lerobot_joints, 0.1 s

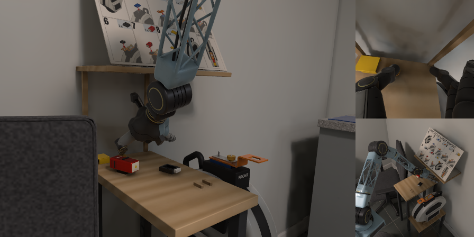R joints -28 56 -32 103 23 -17 92, 915 -32 846, 72 -32 -62, -23 -95 21, 74, tips 0 -50 176, 30 122 159, 0 48 178, -30 122 159. Torso joints 487. Base. Camera 307 559 1059, 60 -79 -15, -79 -61 3
{"j1.pos": -28.3, "j2.pos": 56.1, "j3.pos": -31.5, "j4.pos": 102.7, "j5.pos": 23.3, "j6.pos": -17.2, "j7.pos": 92.3, "grip.pos": 49, "thumb_x.pos": 0.0, "thumb_y.pos": -49.6, "thumb_z.pos": 176.0, "index_x.pos": 30.3, "index_y.pos": 122.0, "index_z.pos": 159.4, "middle_x.pos": 0.0, "middle_y.pos": 47.7, "middle_z.pos": 177.7, "ring_x.pos": -30.3, "ring_y.pos": 122.2, "ring_z.pos": 159.2, "t1.pos": 487.5, "forward.pos": 0.0, "left.pos": 0.0, "turn_left.pos": 0.0}

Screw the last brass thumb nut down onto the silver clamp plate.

{"j1.pos": -28.0, "j2.pos": 54.7, "j3.pos": -30.8, "j4.pos": 106.5, "j5.pos": 22.4, "j6.pos": -19.6, "j7.pos": 92.0, "grip.pos": 49, "thumb_x.pos": 0.0, "thumb_y.pos": -49.9, "thumb_z.pos": 175.4, "index_x.pos": 30.3, "index_y.pos": 125.4, "index_z.pos": 156.1, "middle_x.pos": 0.0, "middle_y.pos": 47.6, "middle_z.pos": 177.8, "ring_x.pos": -30.3, "ring_y.pos": 125.3, "ring_z.pos": 156.2, "t1.pos": 487.3, "forward.pos": 0.0, "left.pos": 0.0, "turn_left.pos": 0.0}
